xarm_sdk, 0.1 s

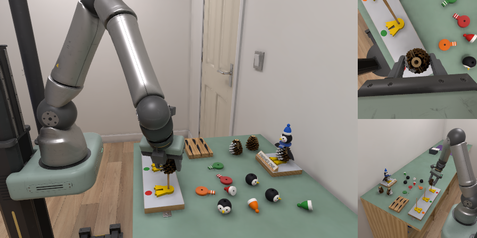R 375 -177 111, 19 42 -89, 92 -40 1, 54. Base. Camera 304 -783 485, 16 92 -35, 99 -17 0
arm.set_servo_cartesian([375.0, -177.0, 110.7, 179.2, -27.4, 67.0])
arm.set_gripper_position(414)
base.move(0.0, 0.0, 0.0)

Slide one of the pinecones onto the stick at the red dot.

arm.set_servo_cartesian([375.3, -177.1, 77.7, 179.2, -27.4, 66.9])
arm.set_gripper_position(367)
base.move(0.0, 0.1, 0.0)
